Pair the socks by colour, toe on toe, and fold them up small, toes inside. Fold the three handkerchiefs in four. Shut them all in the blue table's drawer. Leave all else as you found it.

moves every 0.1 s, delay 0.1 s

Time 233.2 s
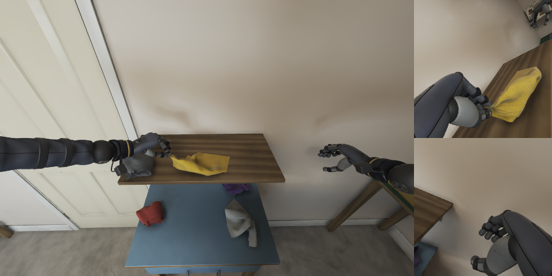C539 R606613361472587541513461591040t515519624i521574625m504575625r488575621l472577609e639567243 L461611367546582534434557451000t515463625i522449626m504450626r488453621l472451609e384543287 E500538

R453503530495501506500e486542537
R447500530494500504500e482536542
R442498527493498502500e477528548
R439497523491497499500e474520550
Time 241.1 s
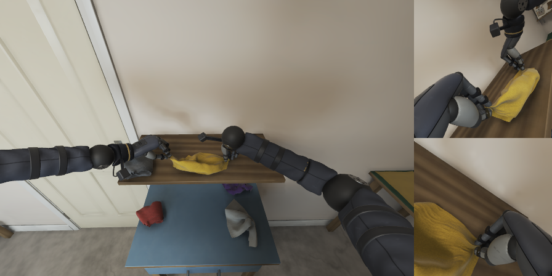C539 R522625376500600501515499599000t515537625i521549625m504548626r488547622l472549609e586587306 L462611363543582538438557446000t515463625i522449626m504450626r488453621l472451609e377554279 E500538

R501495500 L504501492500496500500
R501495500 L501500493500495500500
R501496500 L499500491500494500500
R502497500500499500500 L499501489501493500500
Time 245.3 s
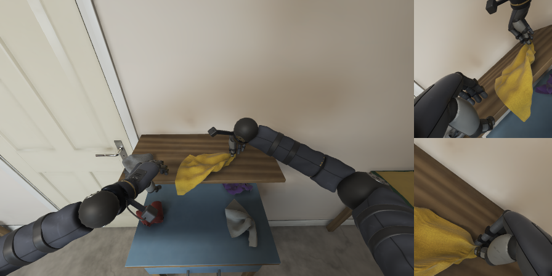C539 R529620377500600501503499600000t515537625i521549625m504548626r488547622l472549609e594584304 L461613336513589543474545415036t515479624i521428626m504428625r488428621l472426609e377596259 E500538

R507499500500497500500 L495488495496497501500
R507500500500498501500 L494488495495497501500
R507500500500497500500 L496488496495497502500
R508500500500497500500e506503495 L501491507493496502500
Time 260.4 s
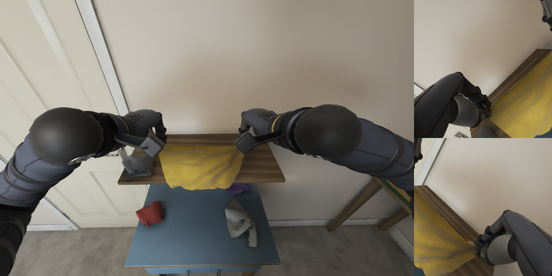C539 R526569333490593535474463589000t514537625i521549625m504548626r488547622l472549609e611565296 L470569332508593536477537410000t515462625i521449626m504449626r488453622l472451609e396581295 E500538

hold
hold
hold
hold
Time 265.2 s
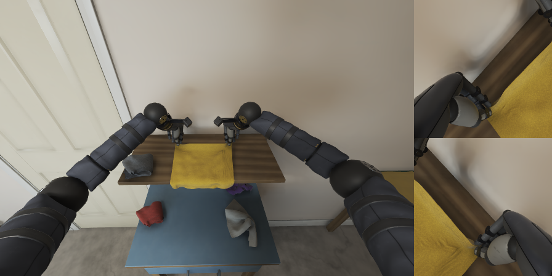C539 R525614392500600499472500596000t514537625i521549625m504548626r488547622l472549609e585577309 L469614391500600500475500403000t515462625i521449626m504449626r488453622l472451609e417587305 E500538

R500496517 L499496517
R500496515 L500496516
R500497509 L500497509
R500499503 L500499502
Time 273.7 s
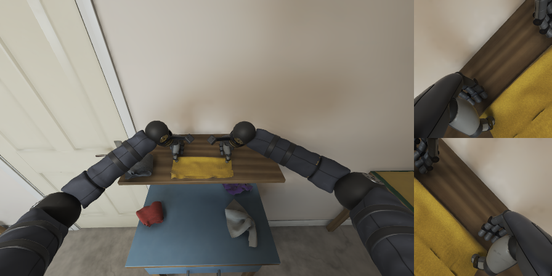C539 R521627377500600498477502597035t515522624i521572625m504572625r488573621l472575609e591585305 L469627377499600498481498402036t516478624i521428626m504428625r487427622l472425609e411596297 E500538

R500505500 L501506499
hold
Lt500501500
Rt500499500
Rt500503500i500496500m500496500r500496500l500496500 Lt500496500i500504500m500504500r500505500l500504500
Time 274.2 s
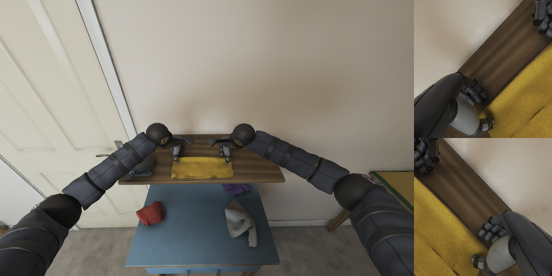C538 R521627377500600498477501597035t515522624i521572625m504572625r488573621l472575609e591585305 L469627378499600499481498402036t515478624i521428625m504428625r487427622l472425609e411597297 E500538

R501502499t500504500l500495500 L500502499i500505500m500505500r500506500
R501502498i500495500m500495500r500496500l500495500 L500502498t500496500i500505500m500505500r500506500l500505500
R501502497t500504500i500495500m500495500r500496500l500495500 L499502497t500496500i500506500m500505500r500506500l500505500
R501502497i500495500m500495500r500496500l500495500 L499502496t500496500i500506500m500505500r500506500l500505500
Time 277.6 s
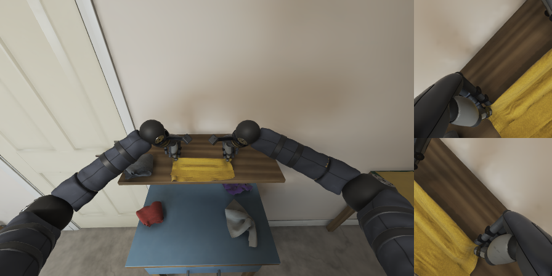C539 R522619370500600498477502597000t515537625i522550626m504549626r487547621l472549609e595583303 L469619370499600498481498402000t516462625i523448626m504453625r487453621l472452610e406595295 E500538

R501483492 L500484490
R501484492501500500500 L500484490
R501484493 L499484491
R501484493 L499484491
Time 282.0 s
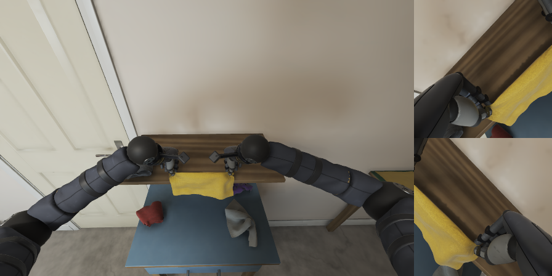C539 R522619353500600499478501597000t515537625i522551626m504549626r487547621l472549609e602585299 L469619351500600499481499402000t516461625i523448626m504453625r487453621l472452610e400598289 E500538

R500502517499500499500 L500502517499500500500
R500502517499500499500 L500502517
R500503517 L500502517499500500500
R500503517499500500500 L499503517e505495507
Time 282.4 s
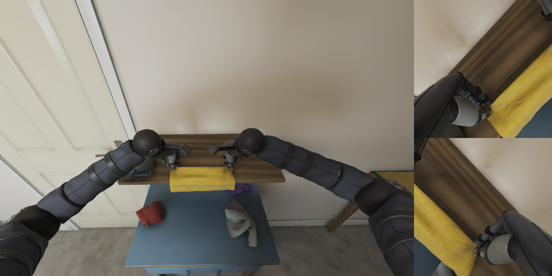C539 R522620360501600497477503597000t515537625i522551626m504549626r487547621l472549609e598584301 L469620359499600498481497402000t516461625i523448626m504453625r487453621l472452610e403598292 E500538

R500503517 L499503517
R500502517499500500500 L500502517499500500500
R500502517 L500503517
R500502517499500500500 L499503517499500501500
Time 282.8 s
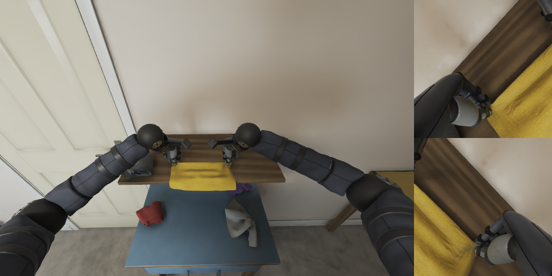C539 R522621368501600495478505597000t515537625i522551626m504549626r487547621l472549609e595583303 L469622366499600495481495402000t516461625i523448626m504453625r487453621l472452610e406596295 E500538

R500503516 L500503517
R500504515499500500500 L500503515
R500504513 L499503513499500500500
R500503512499500499500 L499503513
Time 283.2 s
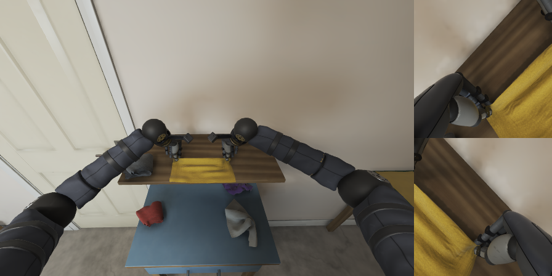C539 R522623375501600494477506597000t515537625i522551626m504549626r487547621l472549609e591582305 L469623373498600494481494402000t516461625i523448626m504453625r487453621l472452610e410595298 E500538

R500503512 L500503513499499500500
R500503513499500500500 L500504512
R500504513 L500504513499500500500
R500504513499500500500 L500504513
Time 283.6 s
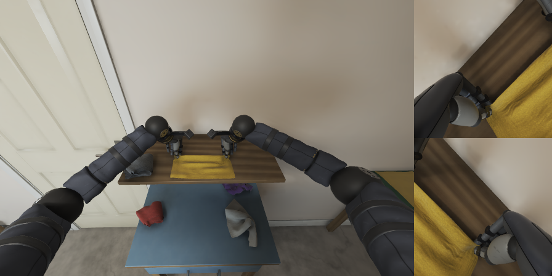C539 R522624380501600492477508597000t515537625i522551626m504549626r487547621l472549609e587582307 L469625379498600492481492402000t516461625i523448626m504453625r487453621l472452610e414594300 E500538

R500504512 L500503511499500501500
R500502507 L499502507
hold
hold
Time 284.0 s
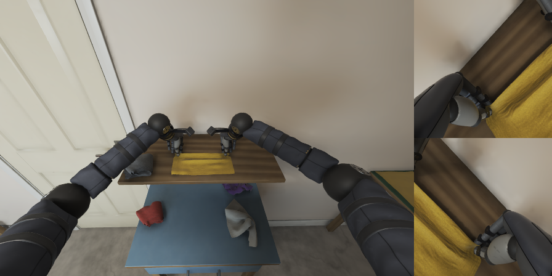C539 R521626384502600491477509597000t515537625i522551626m504549626r487547621l472549609e584581308 L468626383497600491481491402000t516462625i523448626m504453625r487453621l472452610e416593302 E500538

hold
hold
hold
R500500501
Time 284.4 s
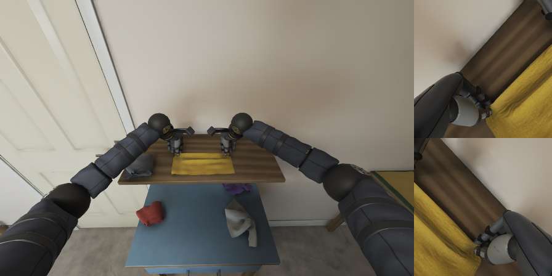C539 R521626384502600491477509597000t515537625i522551626m504549626r487547621l472549609e584581308 L468626383497600491481491402000t516461625i523448626m504453625r487453621l472452610e416593302 E500538

R501500501
hold
hold
hold
R500500502t501513495i499493497m500498498r500502500l499502500 L500500501t500489496i498508497m500500499r500497501l500497500
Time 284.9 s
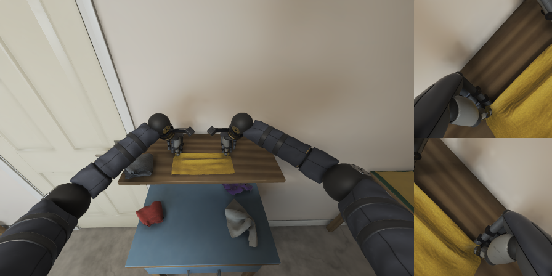C539 R522626384502600491477509597000t515537625i522551626m504549626r487547621l472549609e584581309 L468626383497600491481491402000t516461625i523448626m504453625r487453621l472452610e416593302 E500538

R500500503t500502498i499507501m500508500r499509501l499508501 L500500503t499500498i498497500m500490500r499488502l498490501
R499499503t500490499i499516501m500515500r499519501l499520501 L500499503t499512499i499485500m500482500r500483501l499479501
R499499502t500485499i500521500m501518500r500520500l500519500 L501499503t499517500i499482500m500478501r500483500l500478500
R498498502i500517498m501514499l501511499 L501498502i500483499m500485500r501490499l502486499
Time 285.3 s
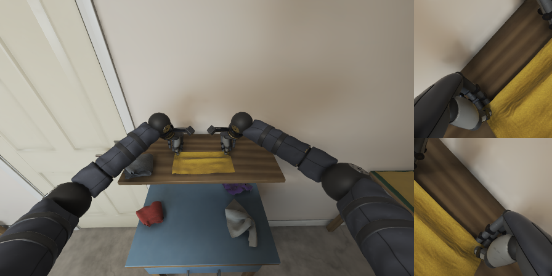C539 R522626386502600491478509597017t515530624i521563627m504562626r487564622l471566610e583581309 L469626384497600491481491402019t515470624i521436626m504436625r487437622l471433611e417592302 E500538

R499498502i500509498m500509499r501508499l501508499 L501499502i500492499r500491499l502493499
R499499502i500503500m500505500 L501499502l501498499
R499500503r500502500 L501499503r500496500
R499499503 L501499503
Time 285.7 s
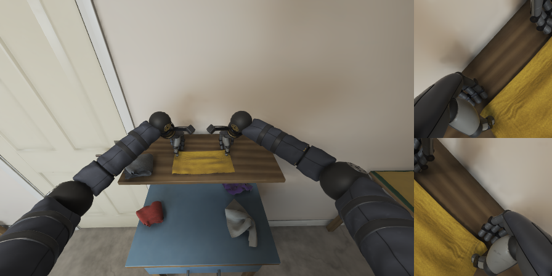C539 R521625387502600491477509597034t515522624i521572626m504571625r488572621l472574609e582580309 L469625385497600491481491402034t515478624i521428625m504429625r487429621l473426609e418592303 E500538

R499499503 L501499502
R500499502 L501499502
R500499502 L500499503
R499499502 L500499503
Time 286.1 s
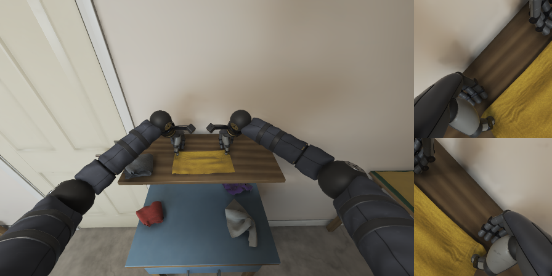C539 R521625388502600491477509597035t515522624i521572626m504572625r487572622l472574609e581580310 L469625387497600491481491402034t515478624i521428625m504429625r487428622l472426609e419591304 E500538

R499499502 L501499502
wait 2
R500500500
hold
R500498500 L499498500
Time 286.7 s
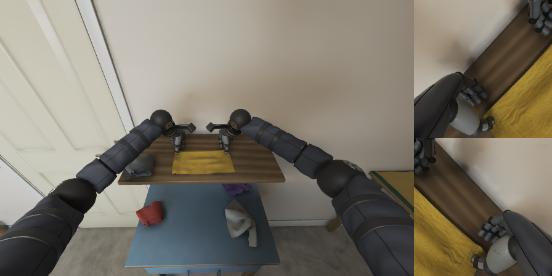C539 R521625389502600491477509597035t515522624i521572626m504572625r487572622l472574609e581580310 L469625387497600491481491402034t515478624i521428625m504429625r487428622l472426609e419591304 E500538

R500491500e498500501 L500491500
R500484500 L500484500
R500481499 L500480500
R502480499 L501481499500502500500
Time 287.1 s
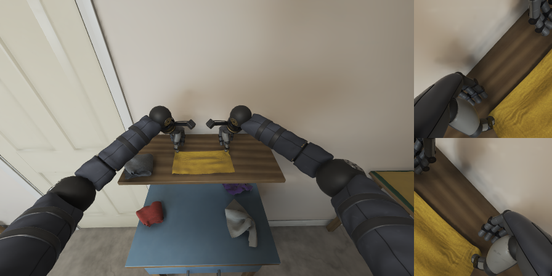C539 R521619389502600491477509597035t515522624i521572626m504572625r487572622l472574609e581578310 L469619387497600491481491402034t515478624i521428625m504429625r487428622l472426609e419588305 E500538

R511486495500501500500 L506486496500508499500
R520493491501503500500 L511492493500515499500
R526496490501503500500 L514495492501518500500
R527496490501503500500 L515495492501519499500
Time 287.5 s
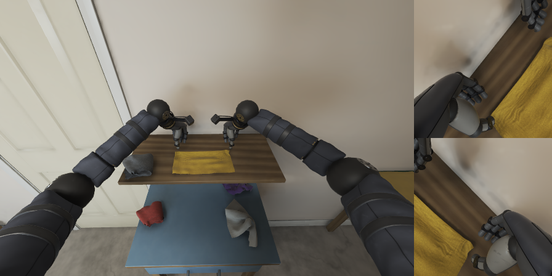C539 R528615386502600493480508598035t515522624i521572626m504572625r487572622l472574609e588577308 L473615385497600492463492407034t515478624i521428625m504429625r487428622l472426609e419587305 E500538

R526497490501503500500 L514496492500519499500
R525497490501503500500 L513496492500518499500
R525496490501503500500 L512496492501518499500e501497502
R525496489501503500500 L512496492501519499500e500495502
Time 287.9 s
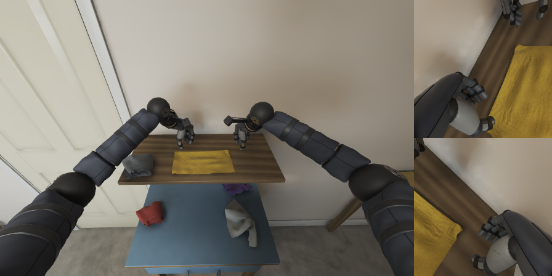C539 R539613382501600494485506599035t515522624i521572626m504572625r487572622l472574609e598577303 L479613382496600494439493421034t515478624i521428625m504429625r487428622l472426609e420587306 E500538

R525496489501503500500 L513496492500519499500e504496503
R525496489501503500500 L514495492500518499500
R526497490501503500500 L514495492500518500500
R526497490501503500500 L513496492500518500500
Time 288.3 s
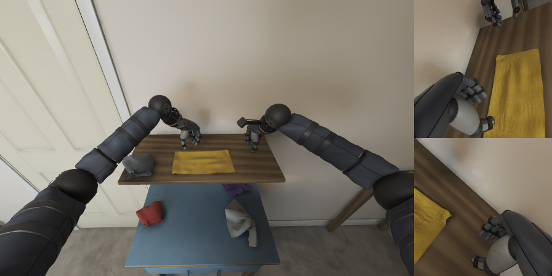C539 R550612377501600496490504599035t515522624i521572626m504572625r487572622l472574609e608577297 L485611378495600496419494442034t515478624i521428625m504429625r487428622l472426609e422585307 E500538

R525496490501503500500 L513496492500519499500
R525496490501503500500 L513496492501519499500
R525496489501503501500 L513495492501518499500
R525496489501503501500 L513496492500518499500
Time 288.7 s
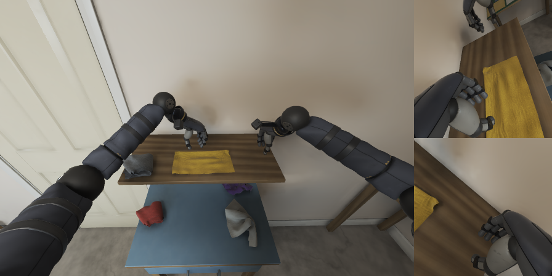C539 R563610372500600499495501600035t515522624i521572626m504572625r487572622l472574609e616576290 L491609375496600498405495470034t515478624i521428625m504429625r487428622l472426609e426583309 E500538

R525496490501503500500 L513495492500519499500
R524497491501503500500 L512496492500517500500
R515498494 L507497495500510500500
hold
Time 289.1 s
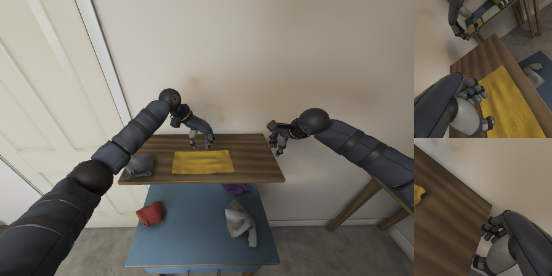C539 R571609369499600500498500600035t515522624i521572626m504572625r487572622l472574609e622574283 L495608372496600499401496489034t515478624i521428625m504429625r487428622l472426609e431581311 E500538

L499500500
L498500501500500500500
L499500500
R500500499 L500500499500499500500
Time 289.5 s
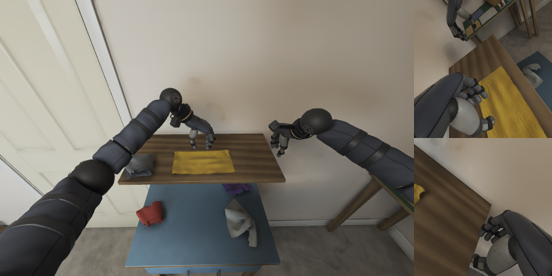C539 R571609369500600500498500600035t515522624i521572626m504572625r487572622l472574609e622574283 L495608372496600500401496490034t515478624i521428625m504429625r487428622l472426609e432581311 E500538

R500499495 L495500494501493499500
R500498491 L488499489502486497500
R498497489501500500500 L484498486502483497500
R496497489 L483498485502483497500
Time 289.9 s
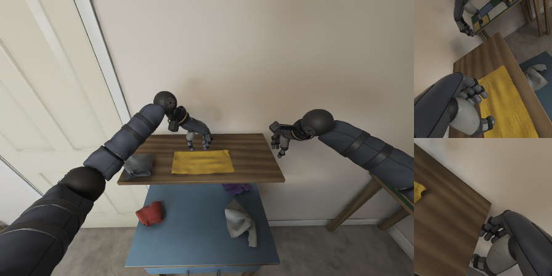C539 R570608366499600500498500600035t515522624i521572626m504572625r487572622l472574609e623574281 L491607369498600501404499473034t515478624i521428625m504429625r487428622l472426609e422586307 E500538

R498497490501500500500 L484498486502483497500
R500498490 L486499487502483497500
R500498490501500500500 L487499486502483497500
R499498490 L487498486502483497500
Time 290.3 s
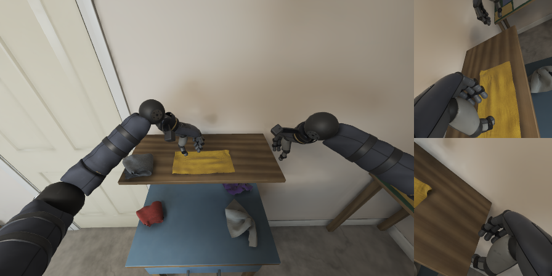C539 R570607362500600502498498600035t515522624i521572626m504572625r487572622l472574609e625573278 L485607363502600505414504449034t515478624i521428625m504429625r487428622l472426609e411592299 E500538

R498497489501500500500 L486498486502483497500e478505484
R498497489 L485498487502483497500
R498498490 L485499486502483497500
R499499490501500500500 L486498487502483497500
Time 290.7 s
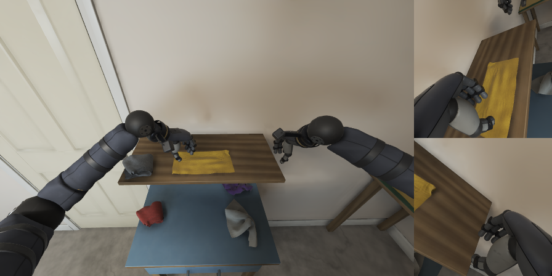C539 R569606357500600503498497600035t515522624i521572626m504572625r487572622l472574609e628573276 L478606356505599510433511427034t515478624i521428625m504429625r487428622l472426609e402595292 E500538

R499498490 L486499487502483497500
R499498490 L486499486502483497500
R499497490 L486499486502483497500
R499498490501500500500 L486498488501484498500
